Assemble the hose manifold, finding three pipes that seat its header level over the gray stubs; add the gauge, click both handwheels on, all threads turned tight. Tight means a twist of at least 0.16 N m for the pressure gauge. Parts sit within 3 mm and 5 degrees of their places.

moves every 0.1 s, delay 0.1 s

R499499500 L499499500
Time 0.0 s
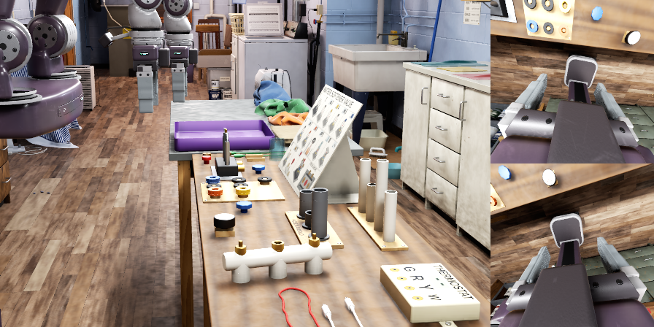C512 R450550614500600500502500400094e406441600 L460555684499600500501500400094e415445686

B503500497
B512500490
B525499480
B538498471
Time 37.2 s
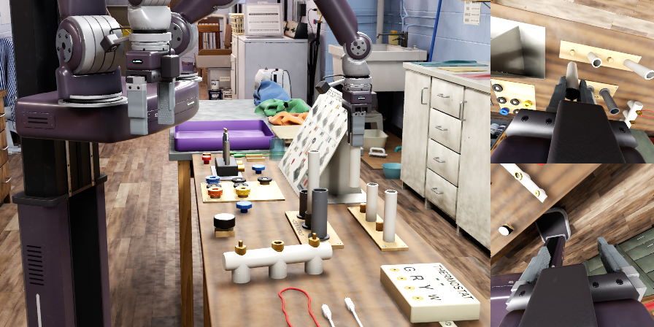C512 R461548544500600500467500406094e431438577 L563578659501600500508500400026e520463662

L453496486
L458497488
L465497490
L471498492
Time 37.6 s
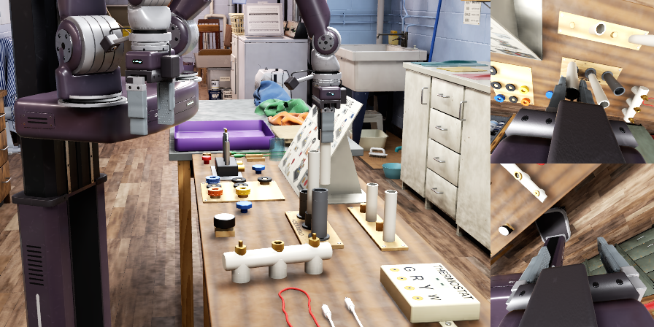C512 R461548544500600500467500406094e431438577 L547576654501600501508500400026e514458660

L479498495
L486499497
L493499498
hold
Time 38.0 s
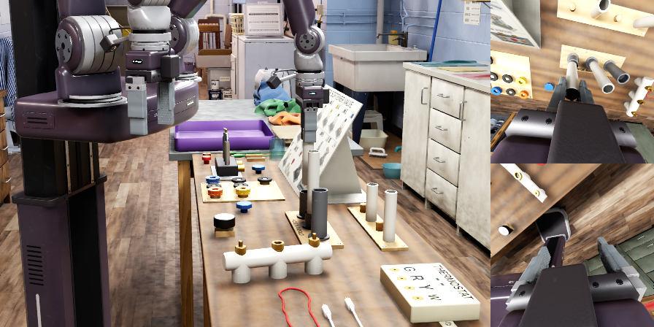C512 R461548544500600500467500406094e431438577 L538576652500600500508500400026e510455658

L499499500
hold
hold
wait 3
L501506500
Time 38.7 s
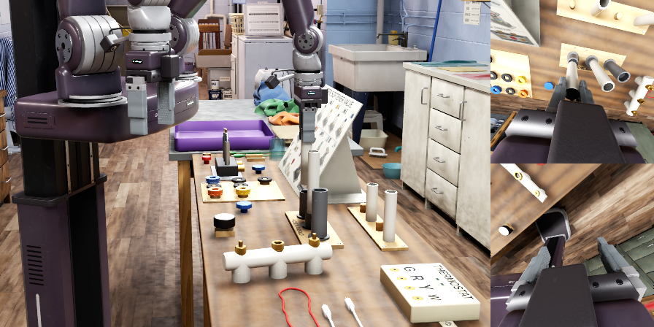C512 R461548544500600500467500406094e431438577 L537576652500600500508500400026e509455658

L501512499499500499500
L501513500
L500511500
L499510500
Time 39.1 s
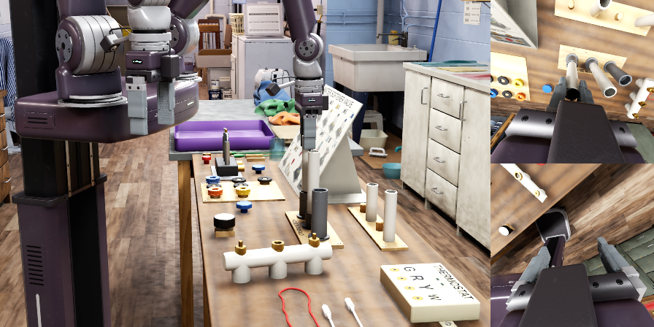C512 R461548544500600500467500406094e431438577 L538580651501600500508499400026e512458657

L499510500
L499513500
L499515500
L499515500
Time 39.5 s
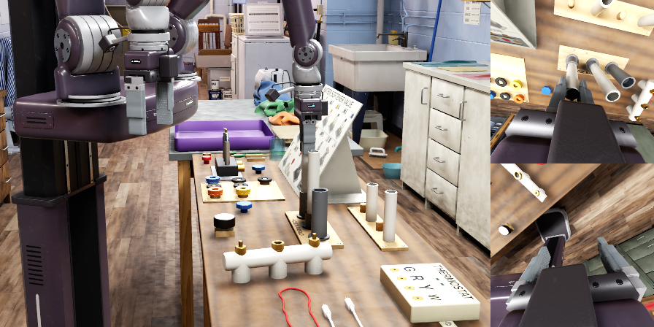C512 R461548544500600500467500406094e431437577 L538584651501600500508500400026e515461657

L500514500
hold
L498510500
hold
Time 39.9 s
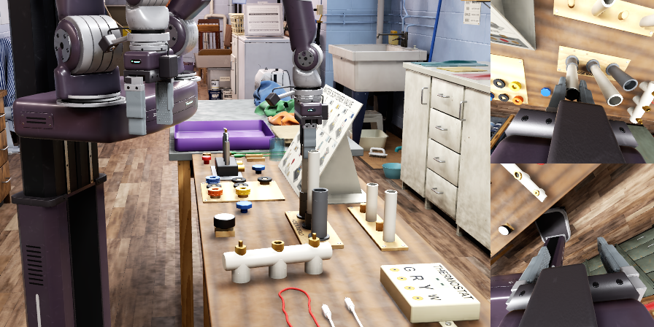C512 R461548544500600500467500406094e431437577 L538585651501600500508500400026e516462656

hold
L498505500
L498500500499500501522
L498499500
L499499500
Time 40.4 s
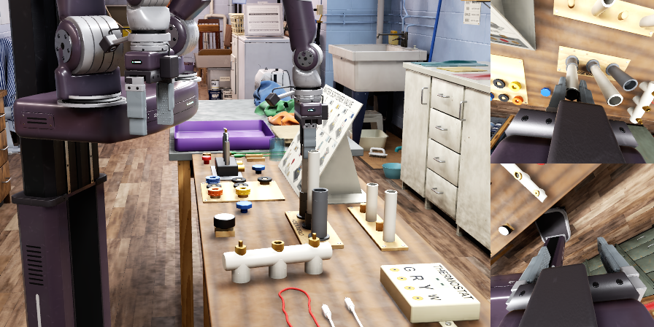C512 R461548544500600500467500406094e431438577 L538585651501600500508500400034e516462656

hold
hold
hold
hold
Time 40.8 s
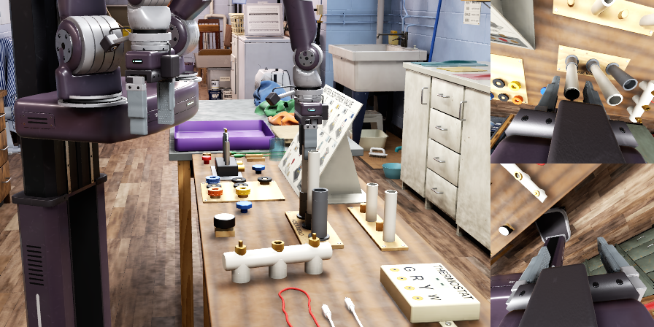C512 R461548544500600500467500406094e431438577 L538585651501600499508499400048e516462657

L499489501
L501477500
L509468499
L519470497
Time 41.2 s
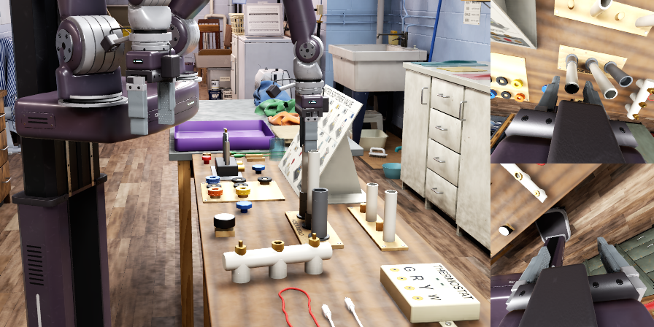C512 R461548544500600500467500406094e431438577 L538579651501600499508499400048e513458657

L532490495
L542513493
L546527493501500500500
L545530494501500500503
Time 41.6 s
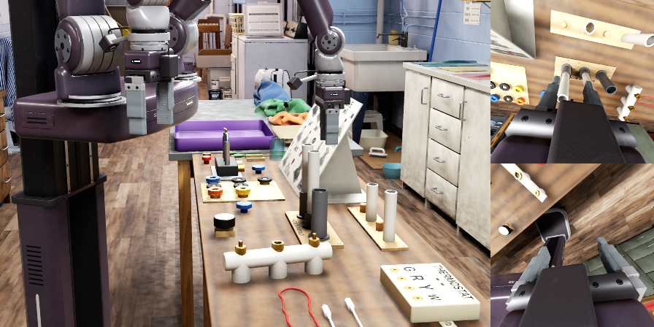C512 R461548544500600500467500406094e431438577 L552577648500600499508499400048e515459657

L540528494
L536525494
L530521495
L524516496
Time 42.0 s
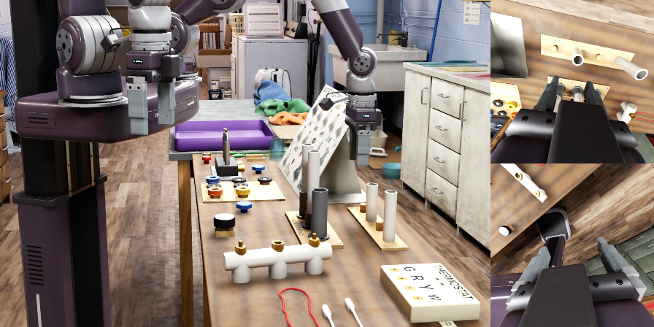C512 R461548544500600500467500406094e431438577 L569589646499600500508500400051e526475655

L517512498
L511508498
L505504499
hold
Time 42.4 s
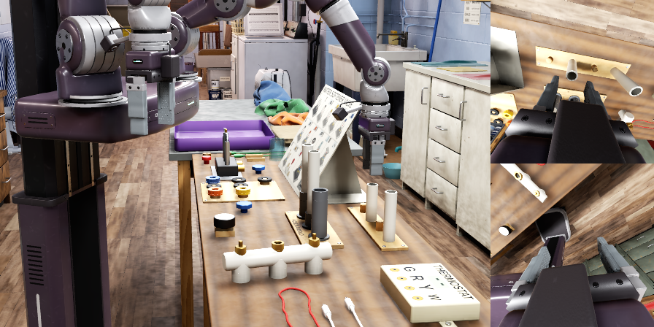C512 R461548544500600500467500406094e431438577 L576593644500600500508500400051e531483654

hold
hold
hold
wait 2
L500510501
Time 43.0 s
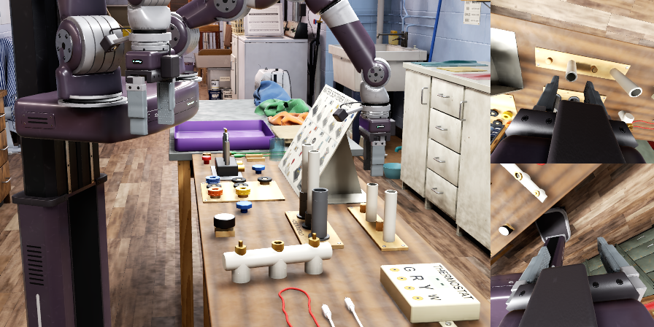C512 R461548544500600500467500406094e431438577 L576593644500600500508500400051e531484654

L500521502500500500491
L499527502
L499526501500500500496
L499521501
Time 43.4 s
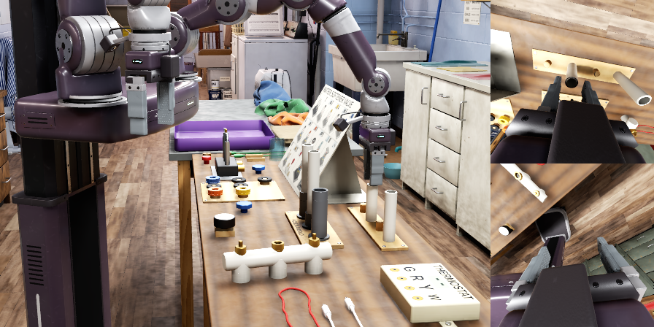C512 R461548544500600500467500406094e431438577 L576601645500600500508500400042e533490654

L499514500
L499506500
hold
hold
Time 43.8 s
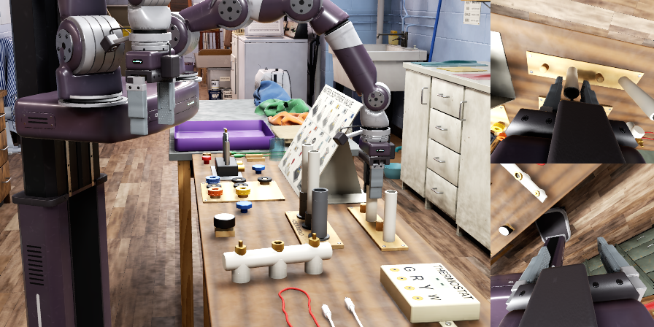C512 R461548544500600500467500406094e431438577 L576607645500600500508500400038e534495654

L499499500500500500462
hold
hold
hold
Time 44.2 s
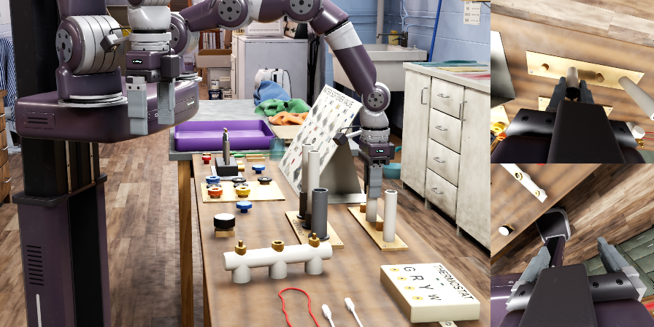C512 R461548544500600500467500406094e431438577 L576607645500600500508500400026e534495654

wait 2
L499488501
L499475501
L497460499
L494452496
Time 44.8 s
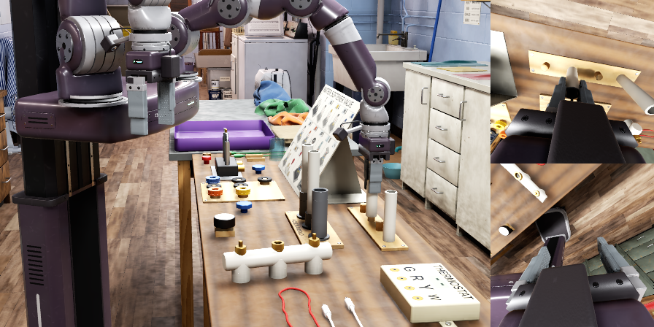C512 R462548544500600500467500406094e431438577 L576601645500600500508500400026e532488654

L488449490500500500500
L481452483
L472461475
L465472469
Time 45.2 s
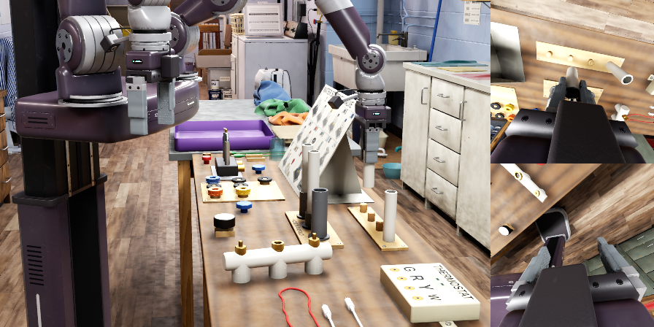C512 R461548544500600500467500406094e431438577 L572583641501600500508500400026e526475653

L460483465
L459491463
L460497465
L464499468
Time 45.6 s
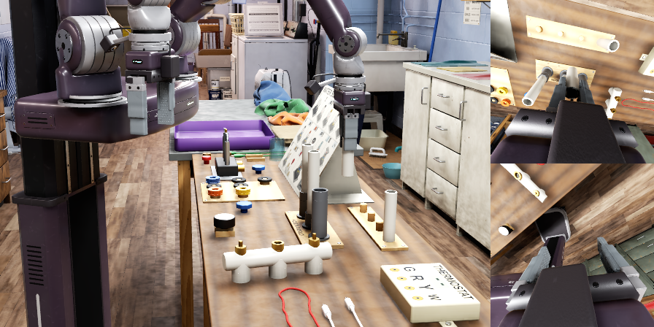C512 R461548544500600500467500406094e431438577 L554575626501600501508501400026e513463643

L469500473
L475500479
L482500485
L488500490499500500500
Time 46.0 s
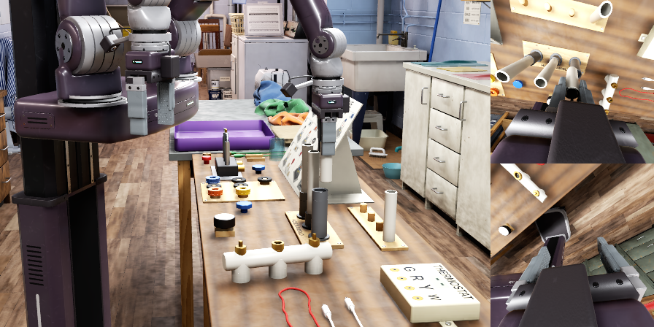C512 R461548543500600500467500406094e431438577 L542575616501600501508501400026e508462637

hold
L497499499
L499499501
hold
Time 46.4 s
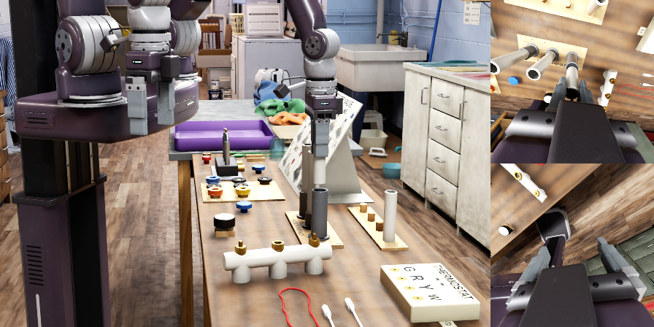C512 R461548543500600500467500406094e431438577 L540576614501600500508500400026e507461636

hold
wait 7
L501505502
L502511503
L501513502
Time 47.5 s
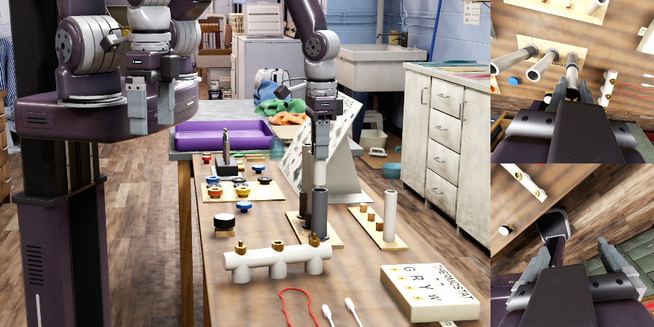C512 R461548543500600500467500406094e431438577 L541578614500600500508500400026e509463636

L500511501
L499510500
L499511501
L499513501
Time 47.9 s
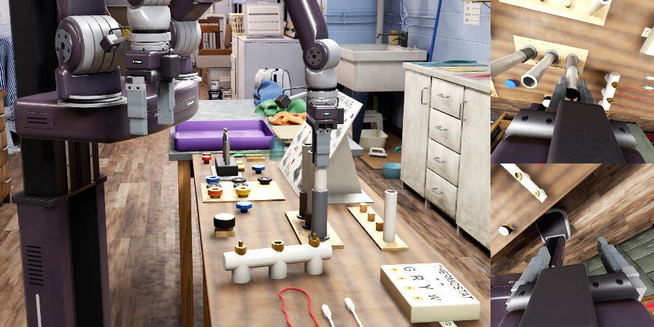C512 R461548543500600500467500406094e431437577 L541581614501600500508500400026e510465635

L499515501
L499516501
L499514501
L499510502
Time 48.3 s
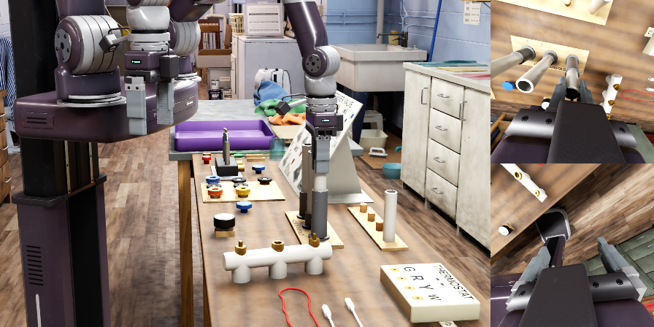C512 R461548544500600500467500406094e431437577 L541585614501600500508500400026e512468634

hold
hold
hold
L499505502
L499501502500500501522
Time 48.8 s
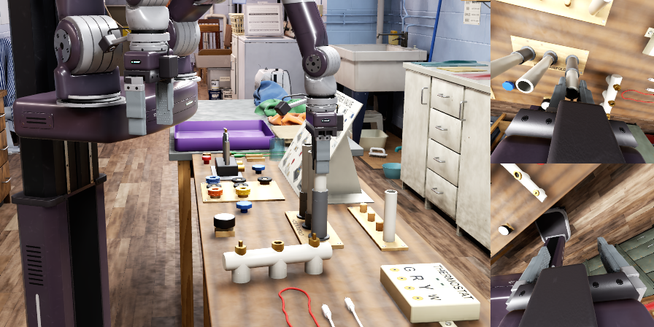C512 R461548544500600500467500406094e431438577 L541585614501600500508500400026e512468634

L499500502
hold
L499498500
hold
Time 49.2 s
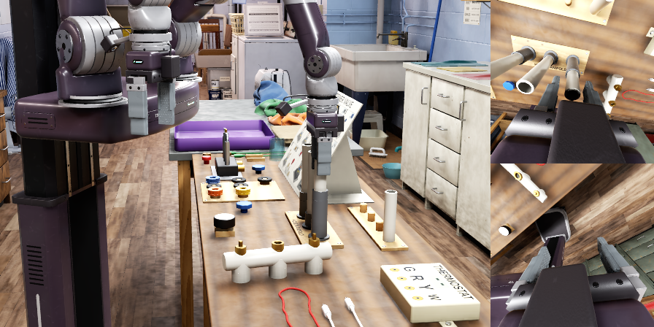C512 R462548543500600500467500406094e431438577 L541585614500600500508500400048e512468634

hold
hold
L499489501
L498477500
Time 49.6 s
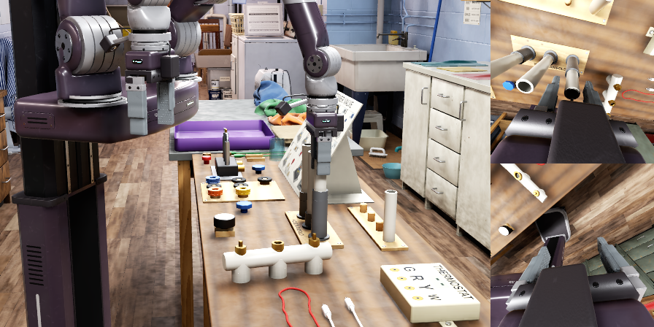C512 R461548543500600500467500406094e431438577 L541583614500600500508500400048e511467635

L495467493499498500500
L490466484500497500503
L484481471500496500500
L478502460500496500503
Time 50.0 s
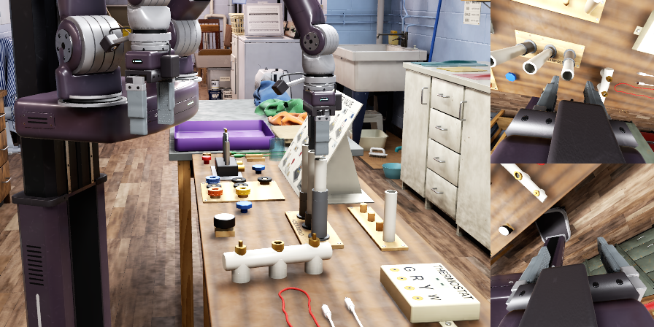C512 R461548544500600500467500406094e431438577 L539572610501600500511500401051e506460636

L476516456500496501500
L476520455500497501500
L475521456499497500500
L475521457499496500505
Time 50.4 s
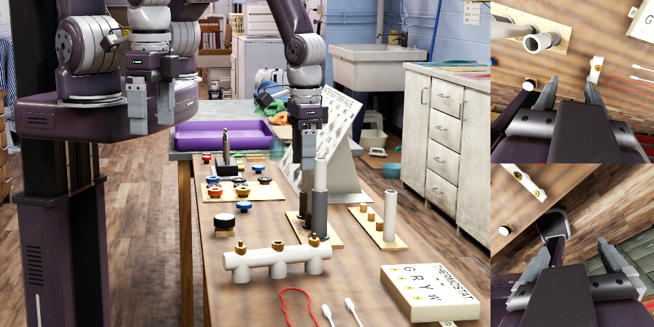C512 R461548543500600500467500406094e431438577 L529578591500600501517501401053e501465625

L475521457499496500500
L476522458499496500500
L480526464499497500500
L484530472499497501503
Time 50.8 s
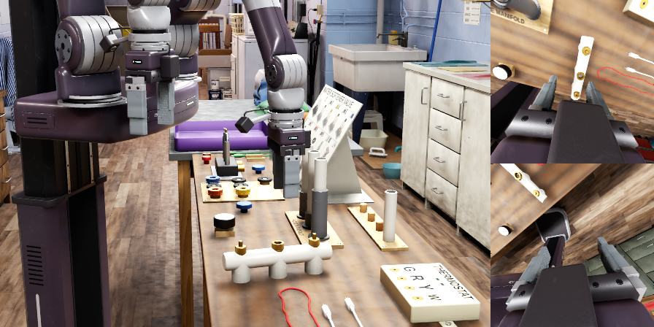C512 R461548543500600500467500406094e431438577 L519587574501600501522501403058e496474612

L489530482
L494527490498498500500
L498521496
L499515499499499500500
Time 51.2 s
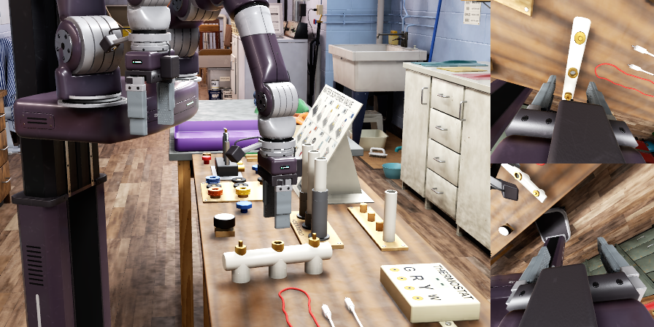C512 R461548543500600500467500406094e431438577 L515599567500600500526500403061e495486605

L499507501
hold
hold
hold
hold
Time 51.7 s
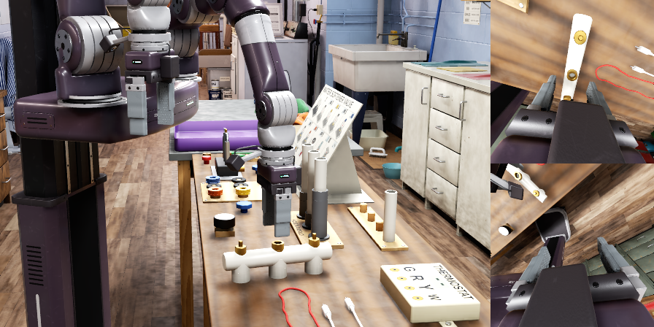C512 R461548543500600500467500406094e431438577 L515602566500600500526500403061e495489604

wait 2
L501508502
L503518503500500499493
L503526503
L501529502500500500494
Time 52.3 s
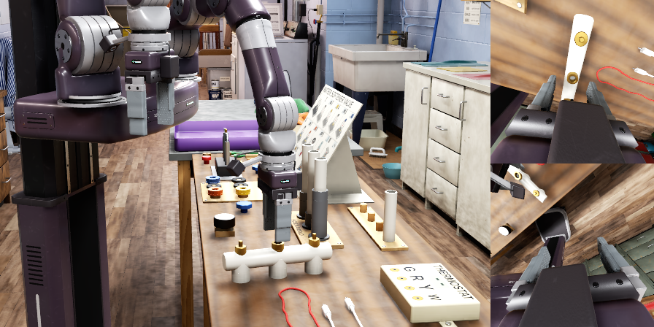C512 R461548543500600500467500406094e431438577 L516607567501600500526500403054e496495602

L500527501
L500522501
L500516501
L499510502
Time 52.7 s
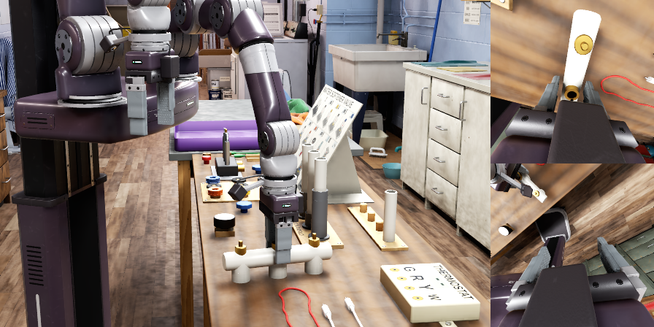C512 R461548543500600500467500406094e431438577 L516617567500600500526500403049e497502601

L499504501
L499501501
hold
L500499501500500500460
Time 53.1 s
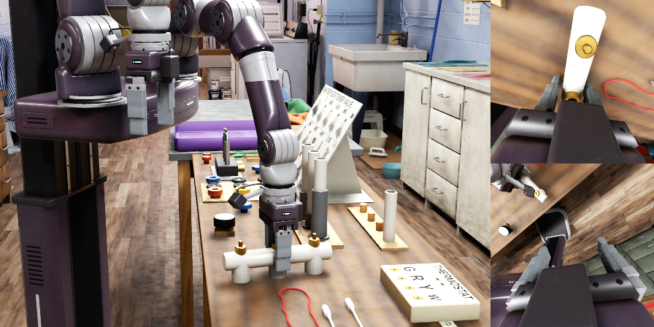C512 R461548543500600500467500406094e431438577 L516620567500600500526500403049e497505601

L500499501500500500460
L499499501500500500465
hold
hold
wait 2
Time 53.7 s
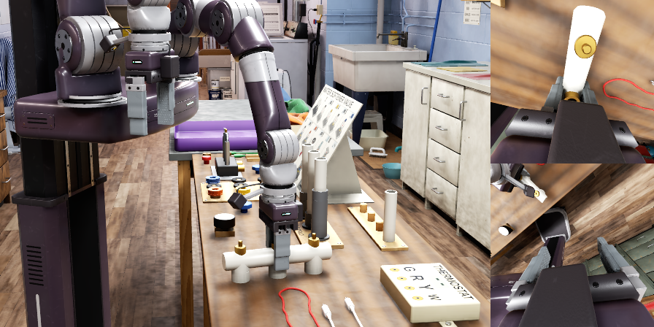C512 R461548543500600500467500406094e431438577 L516620567500600500526500403035e497505601

hold
L500490502500497499500
L500479503500494499500
L498470508499489500500
L496466516500484501500
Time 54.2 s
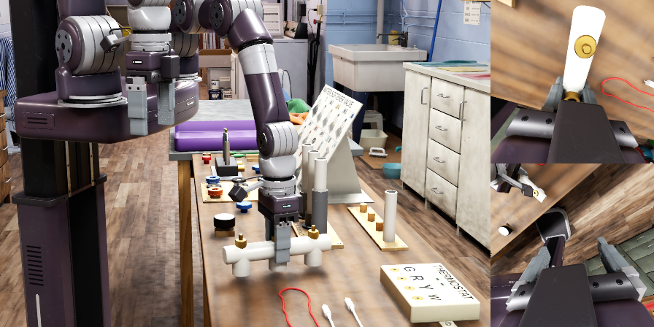C512 R461548543500600500467500406094e431438577 L516615568501600500532500405035e497501601

L495468526500481500500
Re500501500 L494472533500481500500e501463512
L494476536500481500500
L496477537501480501500
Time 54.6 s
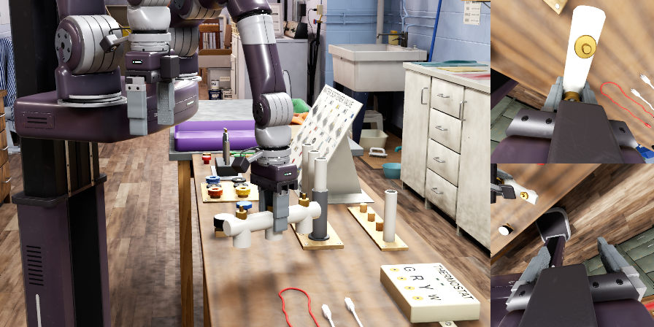C512 R461548543500600500467500406094e431438577 L514603578501600499555499417035e497486606

L498477537501480501500
L500476537500481500500
L501476537500481500500
L503476537500481500500
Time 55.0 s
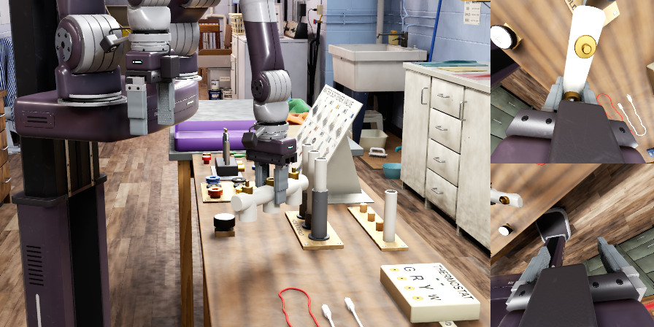C512 R461548543500600500467500406094e431438577 L514593593501600499576499436035e498473614

L505477537501480500500
L506477536501480500500
L508476536500481500500
L510476536500481500500
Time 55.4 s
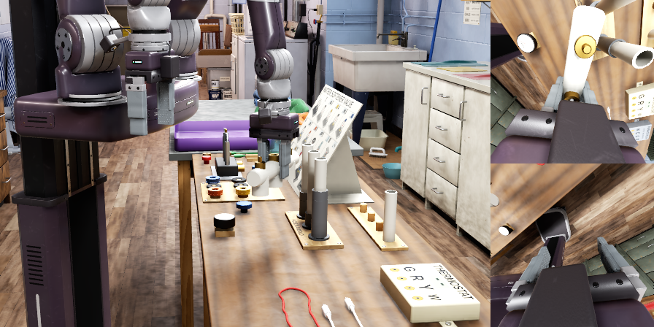C512 R461548543500600500467500406094e431438577 L516584608501600499591499460035e499463625

L512476535501480500500
L513477534501480500500
L514478532500482500500
L513480529500484500500
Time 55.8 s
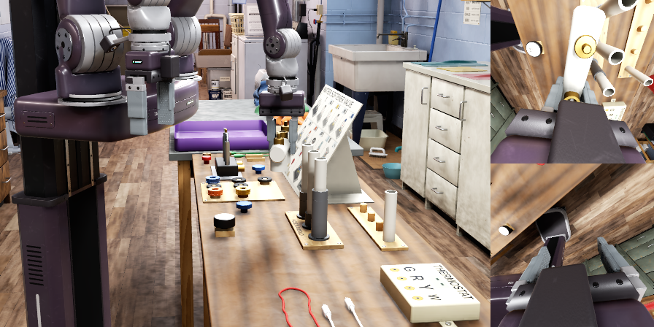C512 R461548544500600500467500406094e431438577 L521575622501600499599499486035e499454638

L512483524501486500500
L510487519501489500500
L507490514500492500500
L505493509500494500500
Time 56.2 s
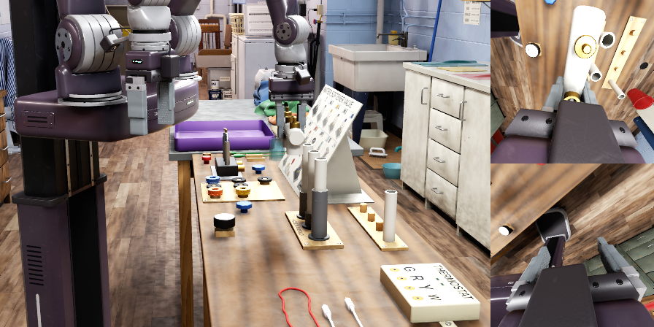C512 R461548544500600500467500406094e431438577 L526569631500600500600500505035e498450646

L502496505
hold
hold
L500498500
hold
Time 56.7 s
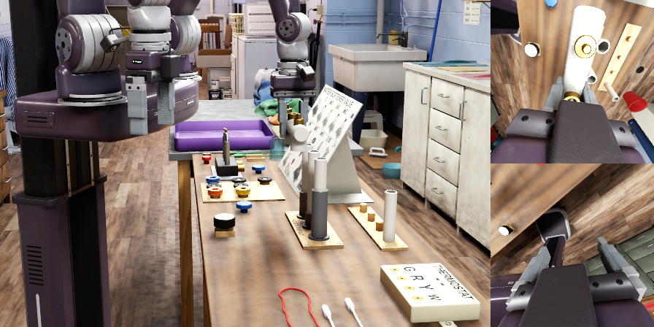C512 R461548544500600500467500406094e431438577 L527567632500600500600500509035e498449648

hold
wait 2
L510500501
L521501502
L527502503501500500500
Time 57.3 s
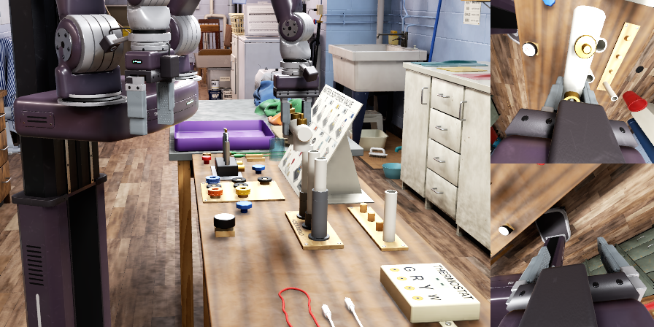C512 R461548544500600500467500406094e431438577 L530568632500600500600500508035e499449648

L526504502
L517506501
L507507501
L501504501
